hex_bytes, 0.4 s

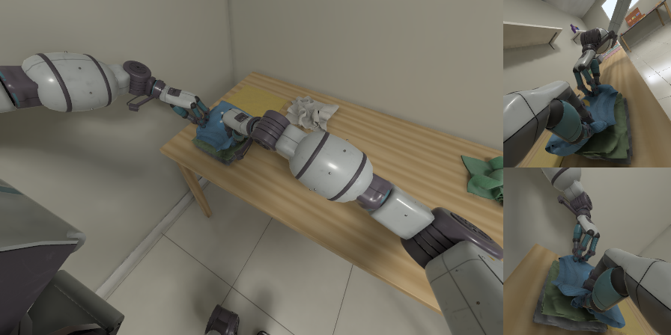R -70 507 512, -16 92 36, -59 -38 71, 1, tips 18 41 155, 29 61 154, 5 64 156. L -198 505 581, 39 92 4, -91 38 17, 0, tips 18 -46 153, 31 -62 155, 5 -63 155. Base. Head 26 54. Camera 1388, 0 81 58, 100 0 0

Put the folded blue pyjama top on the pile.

8817AF83283D7F97F6FFF80080080080080080080080080088A8478457CE806802FFF800800800800800800800800800800800800800800
